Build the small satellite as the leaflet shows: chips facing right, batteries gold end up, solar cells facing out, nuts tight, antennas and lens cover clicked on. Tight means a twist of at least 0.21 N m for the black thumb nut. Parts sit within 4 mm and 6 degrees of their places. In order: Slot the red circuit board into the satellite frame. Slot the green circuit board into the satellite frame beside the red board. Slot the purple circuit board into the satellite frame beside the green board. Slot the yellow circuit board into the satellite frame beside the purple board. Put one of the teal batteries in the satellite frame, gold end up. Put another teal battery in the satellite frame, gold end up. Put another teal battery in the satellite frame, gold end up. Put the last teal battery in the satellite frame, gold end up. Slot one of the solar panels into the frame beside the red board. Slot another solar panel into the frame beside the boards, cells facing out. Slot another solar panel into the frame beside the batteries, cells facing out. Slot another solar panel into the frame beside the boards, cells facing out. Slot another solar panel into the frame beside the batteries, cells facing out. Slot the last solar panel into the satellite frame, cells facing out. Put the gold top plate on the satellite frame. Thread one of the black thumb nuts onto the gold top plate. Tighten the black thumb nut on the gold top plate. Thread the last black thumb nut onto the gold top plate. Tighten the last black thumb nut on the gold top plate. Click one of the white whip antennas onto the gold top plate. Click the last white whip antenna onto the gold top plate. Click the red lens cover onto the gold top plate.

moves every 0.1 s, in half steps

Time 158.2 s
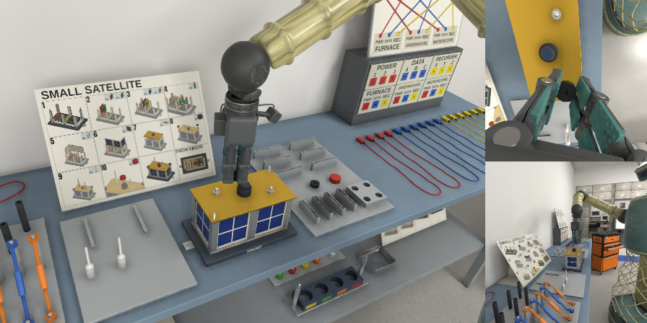C535 R503629417501600500512500401022e600525474

R462504451500464500500
R463506453498466501500
R471516462498472501500
R480520472501480502500
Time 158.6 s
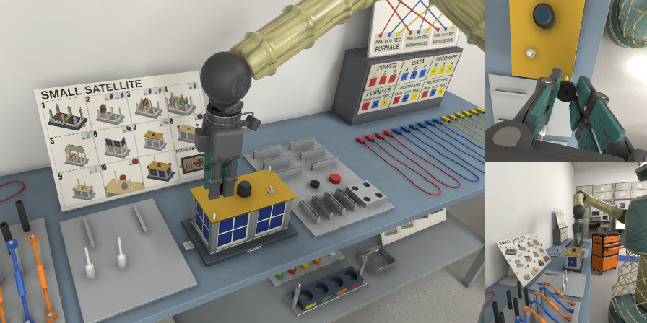C535 R496632408501600500535500406022e590528469

R490514488
R498504497
R500498500498500501500
hold
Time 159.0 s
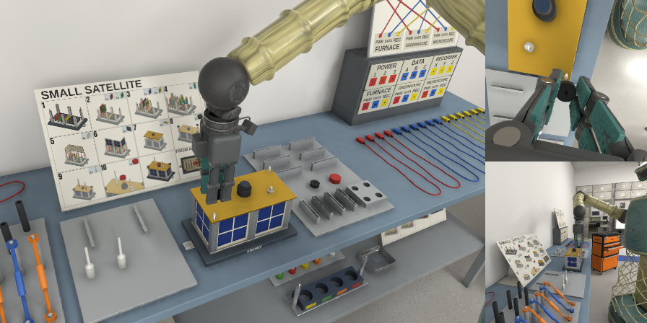C535 R495633407500600500537500407022e588529468

R500500500
R500504500
R502520499e492516503
R502538499
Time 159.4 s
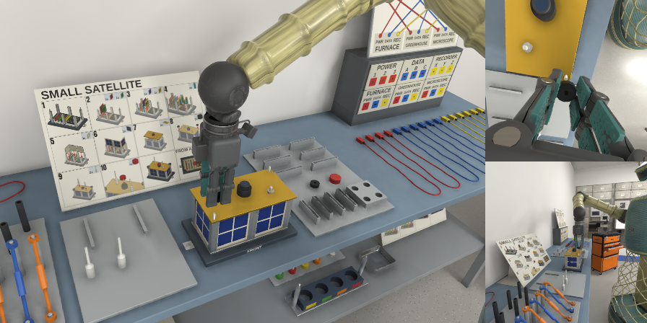C535 R495636407500600500537500407022e588531469

R500546500
R500544500
R500530500502500499500
R500520500
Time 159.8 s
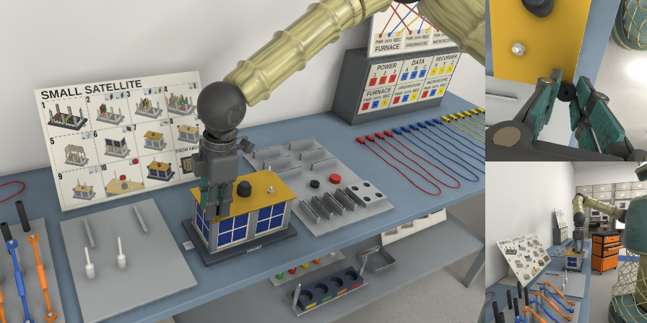C535 R495644407501600500537500407022e585535468

R500516500500500500500
R502516499
R502510499
hold
hold
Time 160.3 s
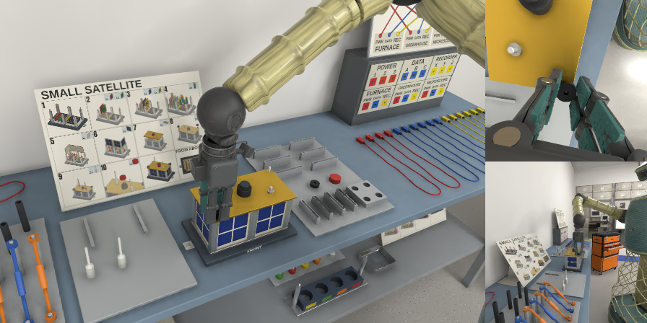C535 R495646407500600500537500407022e584536468

R500506500500546500500e497496495
R500506500500590500500
R500506500500604500500e493470478
R500506500500606500500
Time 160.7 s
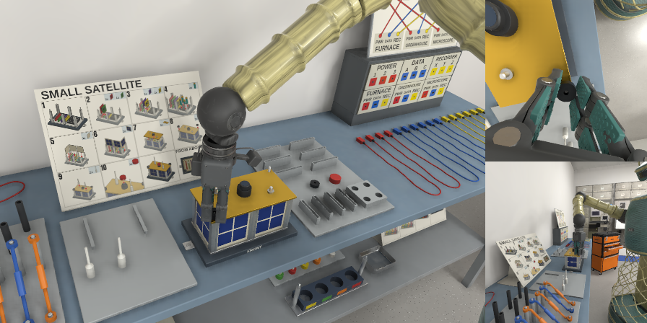C535 R495646407500600500485500401022e583532466

R500506500500608500500e492462469
R502506499501608497500
R502506499501608497500e489464464
R502506499500608500500
